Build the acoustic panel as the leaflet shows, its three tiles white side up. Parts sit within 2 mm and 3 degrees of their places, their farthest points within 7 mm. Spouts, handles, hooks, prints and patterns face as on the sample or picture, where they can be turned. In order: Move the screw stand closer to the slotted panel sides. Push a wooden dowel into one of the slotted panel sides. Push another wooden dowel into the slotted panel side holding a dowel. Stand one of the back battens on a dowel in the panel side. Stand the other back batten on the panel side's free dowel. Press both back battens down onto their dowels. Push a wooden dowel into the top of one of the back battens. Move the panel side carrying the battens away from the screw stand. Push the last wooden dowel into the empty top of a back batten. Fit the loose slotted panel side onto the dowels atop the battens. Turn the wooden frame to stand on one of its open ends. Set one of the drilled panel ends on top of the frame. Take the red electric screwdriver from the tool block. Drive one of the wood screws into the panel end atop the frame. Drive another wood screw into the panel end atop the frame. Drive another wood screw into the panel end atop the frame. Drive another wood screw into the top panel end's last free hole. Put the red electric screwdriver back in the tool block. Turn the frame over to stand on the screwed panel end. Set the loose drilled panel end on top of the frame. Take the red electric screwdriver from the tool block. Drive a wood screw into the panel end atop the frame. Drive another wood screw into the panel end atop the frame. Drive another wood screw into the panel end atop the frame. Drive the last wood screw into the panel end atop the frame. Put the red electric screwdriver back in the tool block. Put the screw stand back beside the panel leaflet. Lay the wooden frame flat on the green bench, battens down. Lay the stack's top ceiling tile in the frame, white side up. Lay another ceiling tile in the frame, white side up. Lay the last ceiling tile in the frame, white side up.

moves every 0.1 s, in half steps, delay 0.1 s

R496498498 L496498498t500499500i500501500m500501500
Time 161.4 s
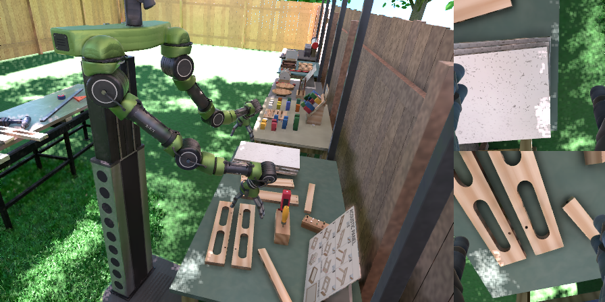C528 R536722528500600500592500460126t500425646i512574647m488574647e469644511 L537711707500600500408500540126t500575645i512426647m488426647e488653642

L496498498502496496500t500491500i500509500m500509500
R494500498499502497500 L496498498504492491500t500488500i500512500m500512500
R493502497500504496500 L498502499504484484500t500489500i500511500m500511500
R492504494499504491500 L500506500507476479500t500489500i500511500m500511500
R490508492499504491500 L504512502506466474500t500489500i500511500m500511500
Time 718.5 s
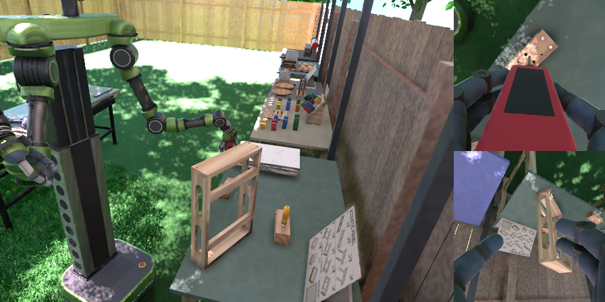C528 R378626434554582518461505592055t500463645i512535646m488536647e334655484 L516716650499600501593501537035t500525644i512473646m488473646e414663635

L501548509
hold
hold
hold
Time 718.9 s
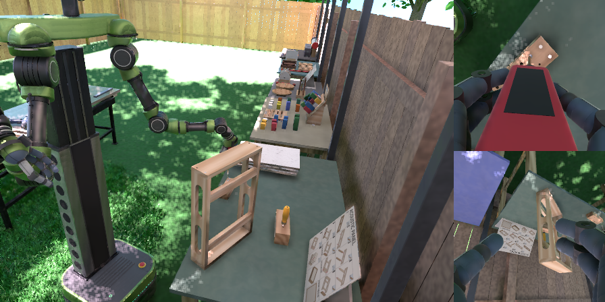C528 R378626434554582518461505592055t500463645i512535646m488536647e334655484 L516724652498600501593501537035t500525644i512473646m488473646e415662635

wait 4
L500496500
hold
hold
L498496499
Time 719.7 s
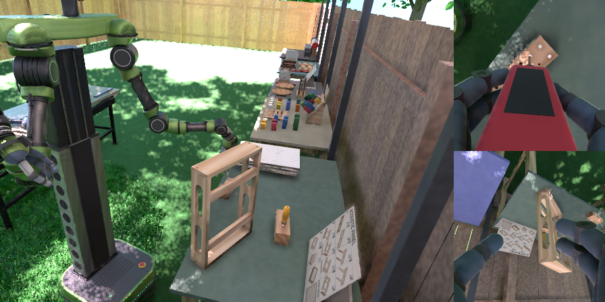C528 R378626434554582518461505592055t500463645i512535646m488536647e334655484 L517724651499600501593501537035t500525644i512473646m488473646e415662635

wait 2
L499508497498500499500
L501518498
L501524498496500500500
L501522498
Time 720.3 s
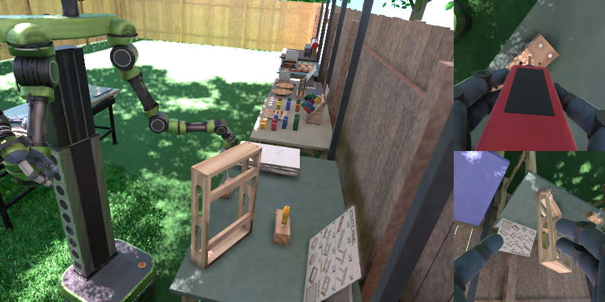C528 R378626434554582518461505592055t500463645i512535646m488536647e334655484 L517727651499600500593501537035t500525644i512473646m488473646e415662635

L500518500498500499500
L498516499
L497510501
hold
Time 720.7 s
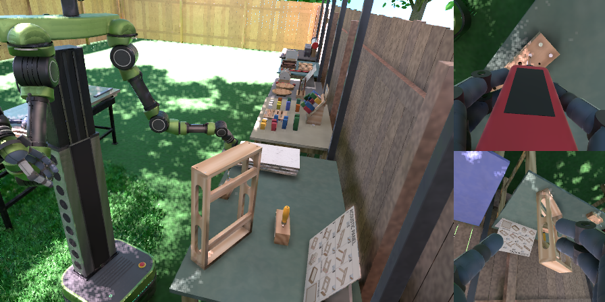C528 R378626434554582518461505592055t500463645i512535646m488536647e334655484 L517728650499600499593501537035t500525644i512473646m488473646e416662635

hold
hold
L497506503
L497504503
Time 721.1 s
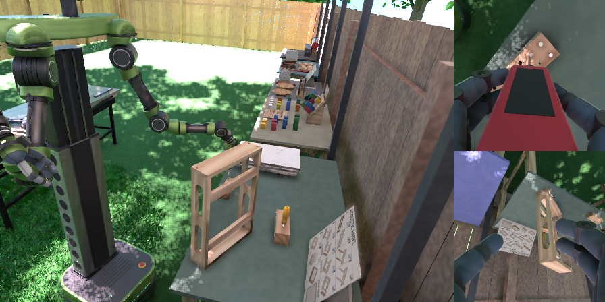C528 R378626434554582518461505592055t500463645i512535646m488536647e334655484 L517728650499600499593501537035t500525644i512473646m488473646e416662635

L497502503
hold
hold
hold
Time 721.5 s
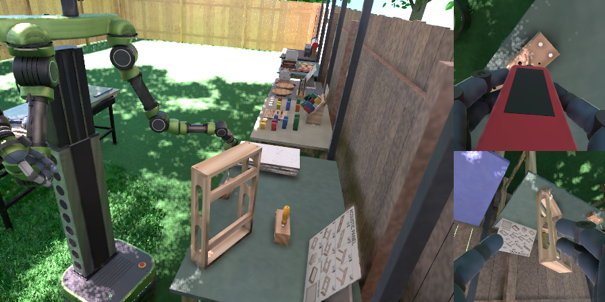C528 R378626434554582518461505592055t500463645i512535646m488536647e334655484 L517728651499600499593501537035t500525644i512473646m488473646e416662635

hold
hold
L495510502
L495516502502500501500
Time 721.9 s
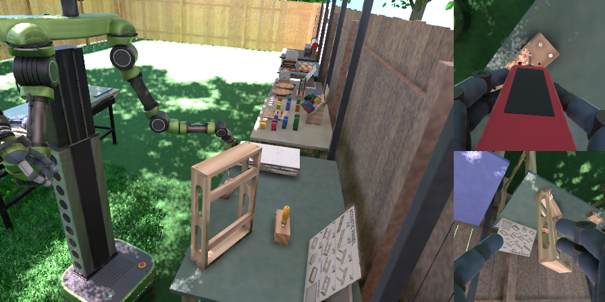C528 R378626434554582518461505592055t500463645i512535646m488536647e334655484 L517728651499600499593501537035t500525644i512473646m488473646e416662635

L495518502
hold
hold
hold
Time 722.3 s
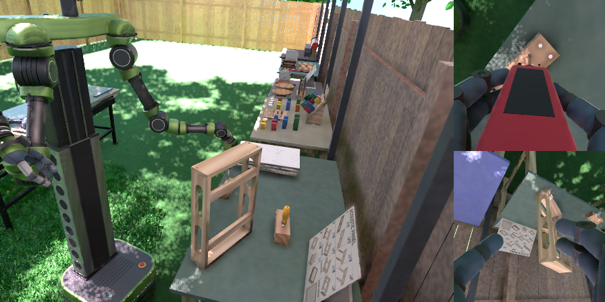C528 R378626434554582518461505592055t500463645i512535646m488536647e334655484 L517729651499600500593501537035t500525644i512473646m488473646e416662635

L495510502
L495506502
hold
hold
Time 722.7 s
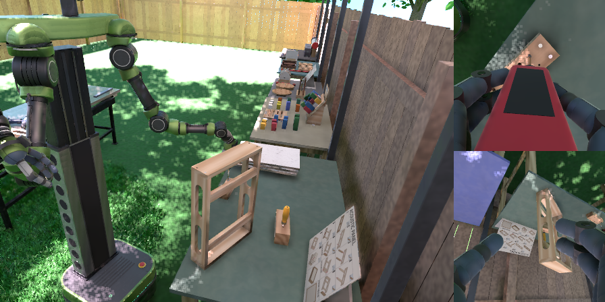C528 R378626434554582518461505592055t500463645i512535646m488536647e334655484 L517729651499600500593501537035t500525644i512473646m488473646e416662635

hold
hold
hold
hold
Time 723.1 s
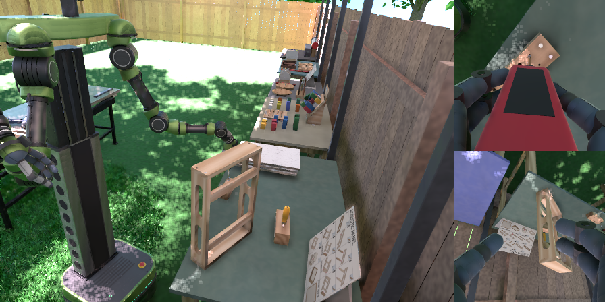C528 R378626434554582518461505592055t500463645i512535646m488536647e334655484 L517729651499600500593501537035t500525644i512473646m488473646e416662635

hold
hold
hold
hold
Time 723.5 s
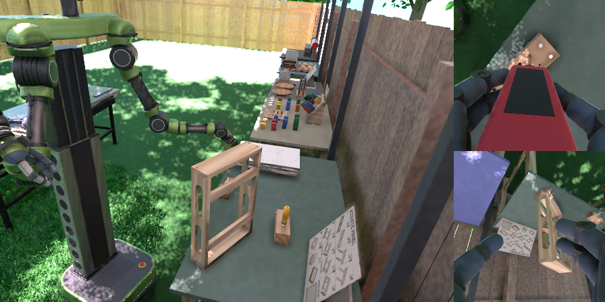C528 R378626434554582518461505592055t500463645i512535646m488536647e334655484 L517729651499600500593501537035t500525644i512473646m488473646e416662635

hold
hold
hold
hold
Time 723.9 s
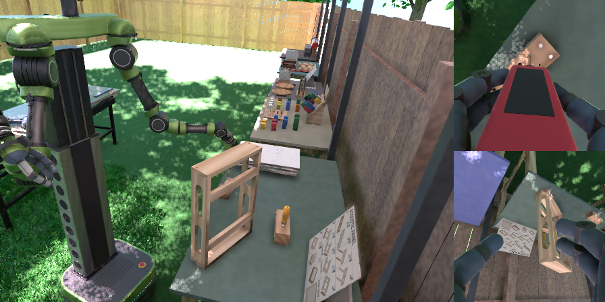C528 R378626434554582518461505592055t500463645i512535646m488536647e334655484 L517729651499600500593501537035t500525644i512473646m488473646e416662635

hold
L497486503
L497468503t500460478i500535486m500536485
L497446501
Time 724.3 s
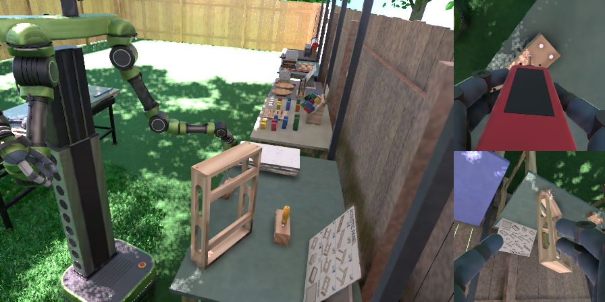C528 R378626434554582518461505592055t500463645i512535646m488536647e334655484 L516728651498600500593501537035t500525644i512473646m488473646e415662635

L500426500
L501416492501500498500
L507410483502500496500
L514398467504498495500
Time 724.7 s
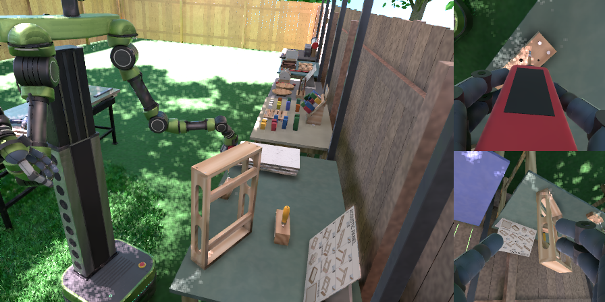C528 R378626434554582518461505592055t500463645i512535646m488536647e334655484 L517717650499600500593501537035t500525644i512473646m488473646e415662635

L522386453504498495500
L528376438505498493500
L529370430505498493500
L527370425505498493500
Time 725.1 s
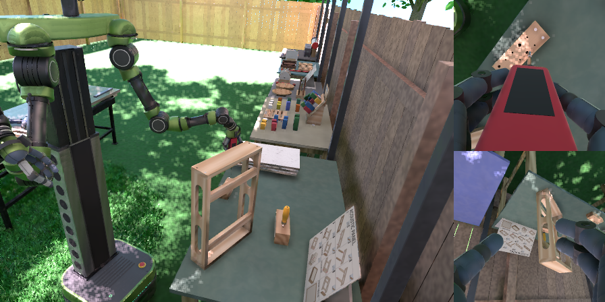C528 R378626434554582518461505592055t500463645i512535646m488536647e334655484 L521700642502600503592497538035t500525644i512473646m488473646e418661632

L526368422504496495500
L524370421504498495500
L525370419504498495500
L524372417
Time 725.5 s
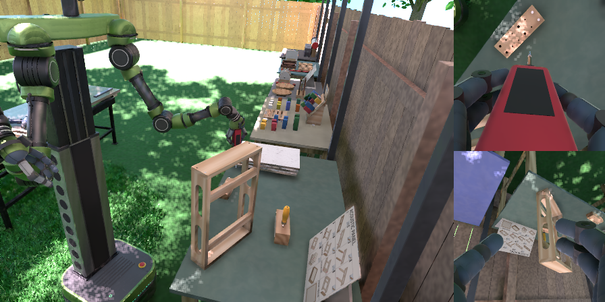C528 R378626434554582518461505592055t500463645i512535646m488536647e334655484 L525681630505600506592493539035t500525644i512473646m488473646e426657627

L522374416503498497500
L521374413
L519374413
L519374413501500498500
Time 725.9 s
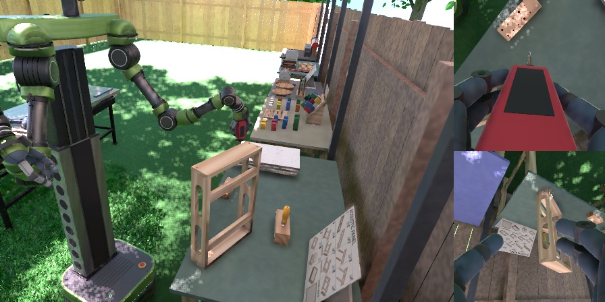C528 R378626434554582518461505592055t500463645i512535646m488536647e334655484 L529662617507600507591491540035t500525644i512473646m488473646e435650620

L518374410501500498500
L516376409
L514376408500500500500
L512378408
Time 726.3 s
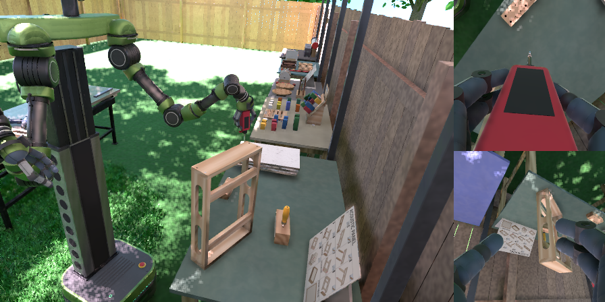C528 R378626434554582518461505592055t500463645i512535646m488536647e334655484 L532644603507599508591490540035t500525644i512473646m488473646e444640612

L511380405497500501500
L510380402497500503500
L506382401497502503500
L504382400496502505500
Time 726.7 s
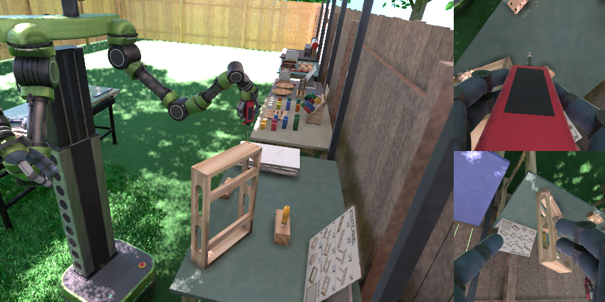C528 R378626434554582518461505592055t500463645i512535646m488536647e334655484 L534626588506600507591492540035t500525644i512473646m488473646e452627602

L503384399496502505500
L501388397493502506500
L500392394493502506500
L496402394491504507500
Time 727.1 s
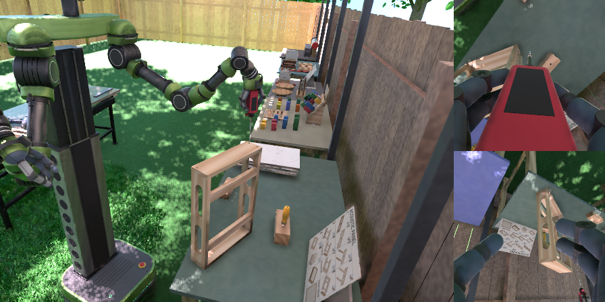C528 R378626434554582518461505592055t500463645i512535646m488536647e334655484 L535610572503600504592495539035t500525644i512473646m488473646e457610593

L493418397491504507500
L492454421492504508500
L493488448
L495506476
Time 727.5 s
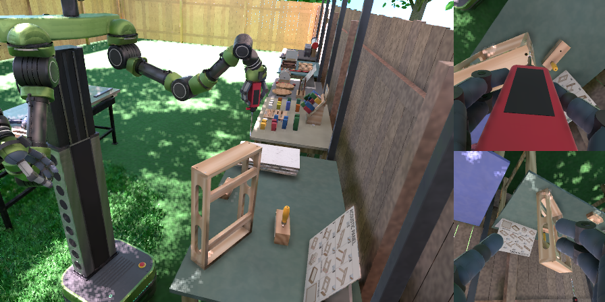C528 R378626434554582518461505592055t500463645i512535646m488536647e334655484 L534601558499600501593501537035t500525644i512473646m488473646e458597586

L497508492497500501500
hold
hold
hold
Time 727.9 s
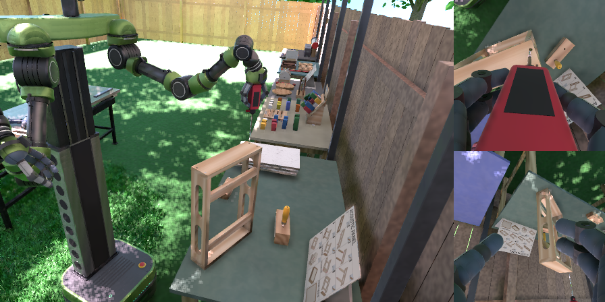C528 R378626434554582518461505592055t500463645i512535646m488536647e334655484 L534602557498600500593501537035t500525644i512473646m488473646e458597585

hold
hold
hold
L497498507
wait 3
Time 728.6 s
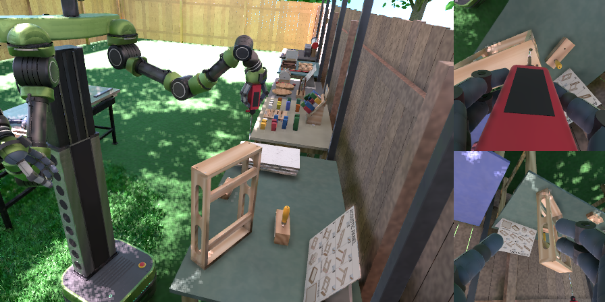C528 R378626434554582518461505592055t500463645i512535646m488536647e334655484 L534603557498600500593501537035t500525644i512473646m488473646e458598586

L498496506
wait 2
L498504506
L499512508
hold
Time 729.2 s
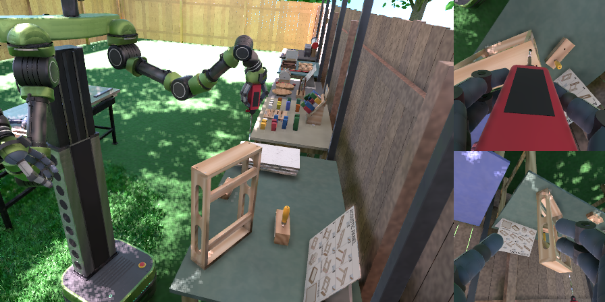C528 R378626434554582518461505592055t500463645i512535646m488536647e334655484 L534603557498600500593501537035t500525644i512473646m488473646e458599586

L497508507
hold
hold
hold
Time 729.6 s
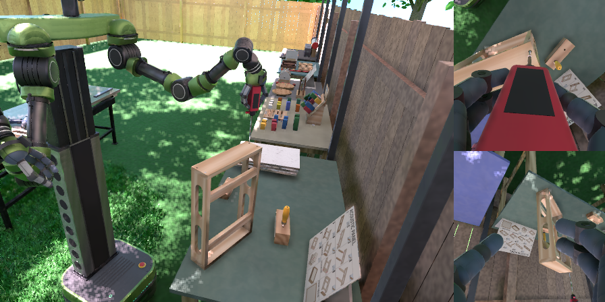C528 R378626434554582518461505592055t500463645i512535646m488536647e334655484 L534605558498600500593501537035t500525644i512473646m488473646e458600586

L498510504
L498522504
L498534504
L498536504
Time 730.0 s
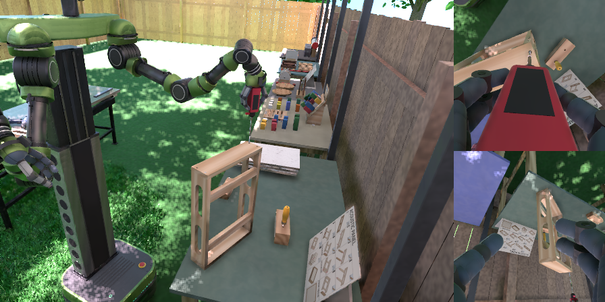C528 R378626434554582518461505592055t500463645i512535646m488536647e334655484 L534608558499600500593501537035t500525644i512473646m488473646e457602586

L497528503
hold
hold
hold
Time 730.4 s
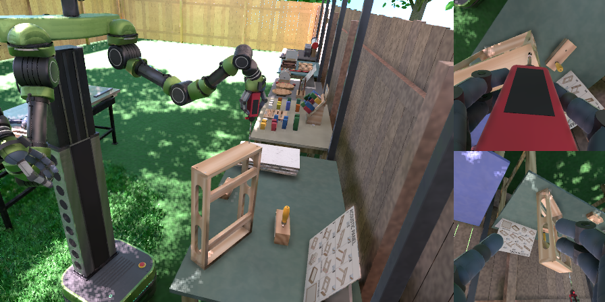C528 R378626434554582518461505592055t500463645i512535646m488536647e334655484 L534611558498600500593501537035t500525644i512473646m488473646e456604587

L498502504
L498504504
L498506504
hold
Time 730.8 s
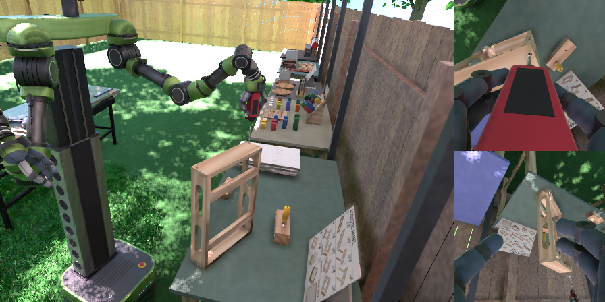C528 R378626434554582518461505592055t500463645i512535646m488536647e334655484 L534611558499600500593501537035t500525644i512473646m488473646e456604587

L498506504
hold
L498508504500500500500
hold
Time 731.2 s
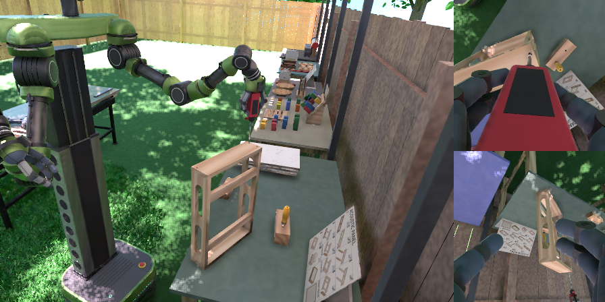C528 R378626434554582518461505592055t500463645i512535646m488536647e334655484 L534611558499600500593501537035t500525644i512473646m488473646e456605587

hold
hold
hold
hold
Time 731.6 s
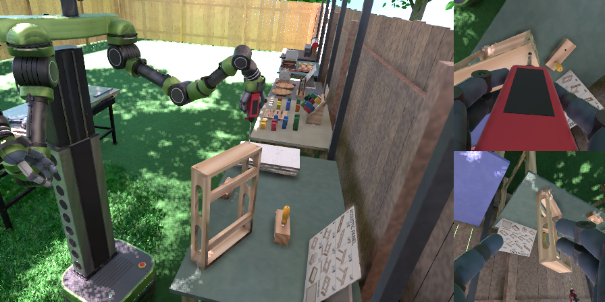C528 R378626434554582518461505592055t500463645i512535646m488536647e334655484 L534612558499600500593501538035t500525644i512473646m488473646e456605587

L500508504
L500510504
L498516504
L498522504
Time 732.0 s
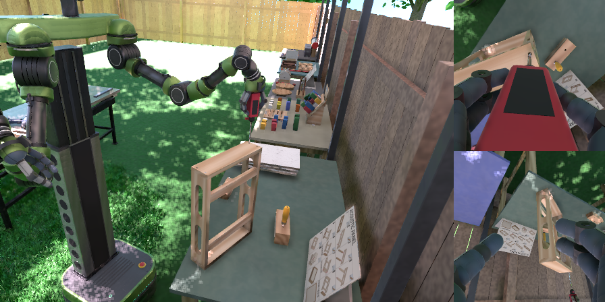C528 R378626434554582518461505592055t500463645i512535646m488536647e334655484 L534612558499600500593501538035t500525644i512473646m488473646e456605587

L498524506
L500528504
L500528504
L502530505
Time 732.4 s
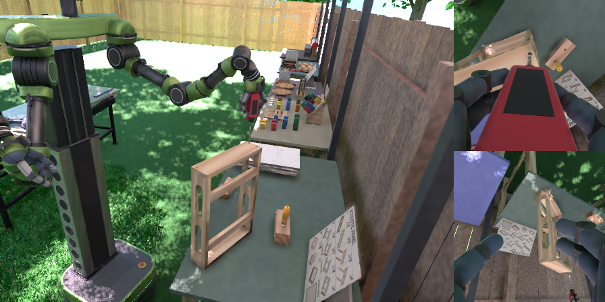C528 R378626434555582518461505592055t500463645i512535646m488536647e334655484 L534612558500600499593500538035t500525644i512473646m488473646e456605587

L500530504
L501532503
L501532503
L501534503
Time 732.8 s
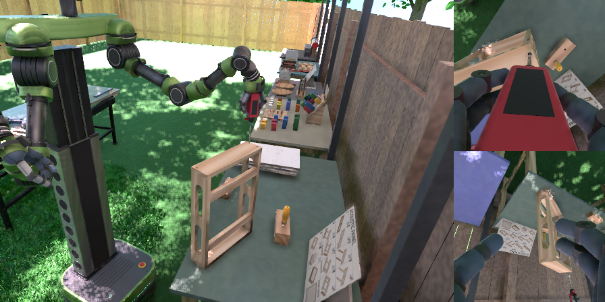C528 R378626434554582518461505592055t500463645i512535646m488536647e334655484 L534612558500600499593500538035t500525644i512473646m488473646e456606587

hold
hold
L500534504
hold
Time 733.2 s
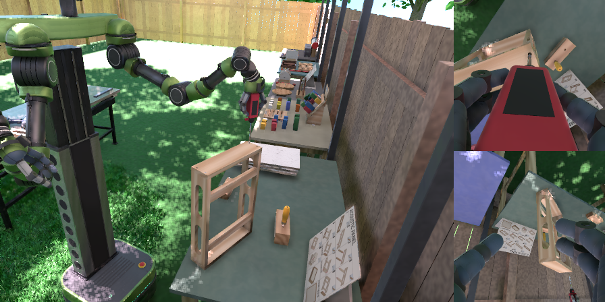C528 R378626434555582518461505592055t500463645i512535646m488536647e334655484 L534613558500600499593500538035t500525644i512473646m488473646e456606587

L500534504
hold
L501534503
L501534503
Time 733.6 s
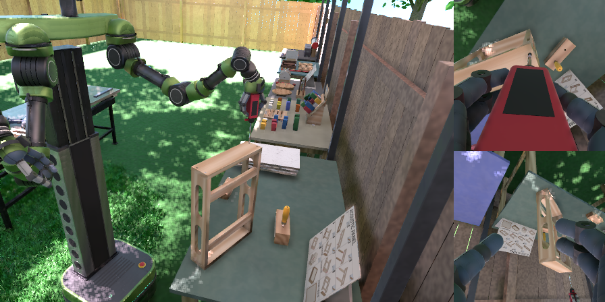C528 R378626434555582518461505592055t500463645i512535646m488536647e334655484 L534613558500600499592500538035t500525644i512473646m488473646e456606587

L501534503
L501534503
hold
L501534503
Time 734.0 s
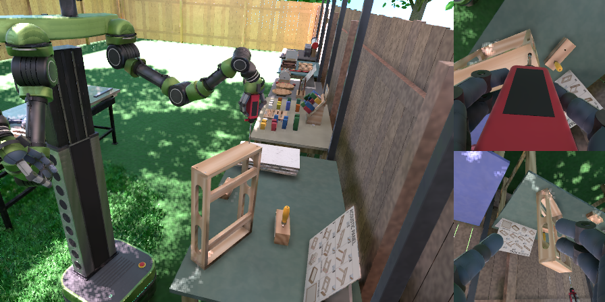C528 R378626434555582518461505592055t500463645i512535646m488536647e334655484 L534614558500600499592500538035t500525644i512473646m488474646e456606587

L500534504
L500536504
hold
hold
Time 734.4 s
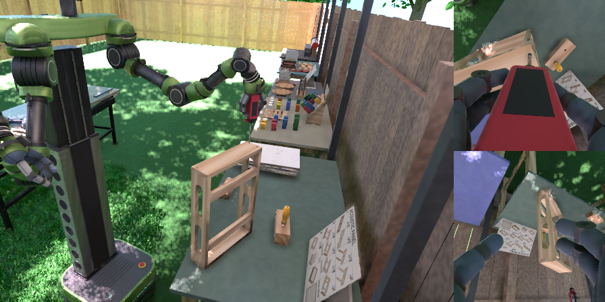C528 R378626434555582518461505592055t500463645i512535646m488536647e334655484 L534614558500600499592500538035t500525644i512473646m488474645e456607587

L501536503
hold
L501536503
hold
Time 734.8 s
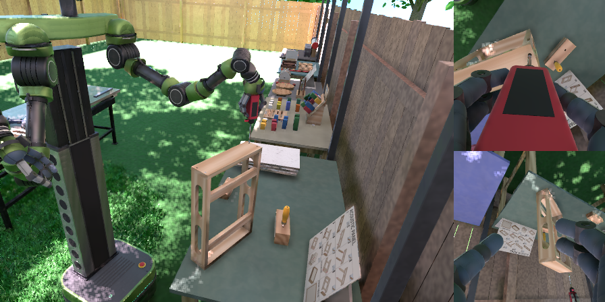C528 R378626434555582518461505592055t500463645i512535646m488536647e334655484 L534614558500600499592500538035t500525644i512473646m488474645e456607587

L501536503
L501536503
L501536503
L500538504
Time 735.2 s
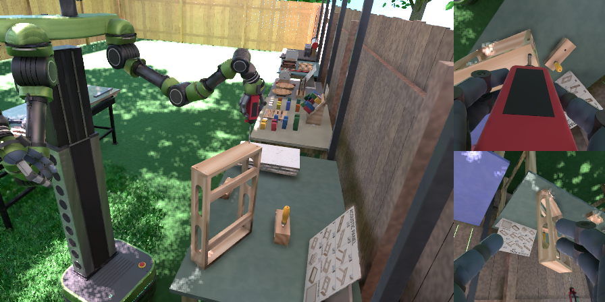C528 R378626434555582518461505592055t500463645i512535646m488536647e334655484 L534615558500600499592500539035t500525644i512473646m488474645e456607587

hold
Lm500535486
L503538503
hold
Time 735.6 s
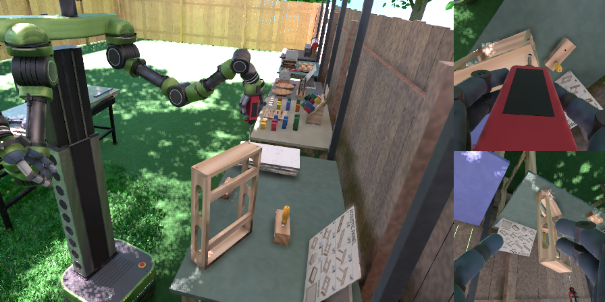C528 R378626434555582518461505592055t500463645i512535646m488536647e334655484 L534615558500600499592500539035t500525644i512473646m488474645e456607587

L501538503
L501538503
L501538503
L501540503
